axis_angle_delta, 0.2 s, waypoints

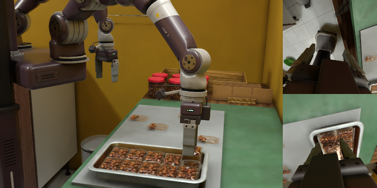R 88 -688 875, -9 -5 -99, -85 -52 10, 65. L 349 -32 919, 0 0 -100, 0 -100 0, 94. Base. Camera -606 -1205 1248, 68 68 -26, 71 -70 1

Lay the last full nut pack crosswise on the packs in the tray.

right position: 0.2 0.1 -0.9; rotation: -0.49 -0.32 0.81 0.2; gripper: 5.6
left position: 0.0 0.0 0.0; rotation: -0.90 -0.43 0.08 0.1
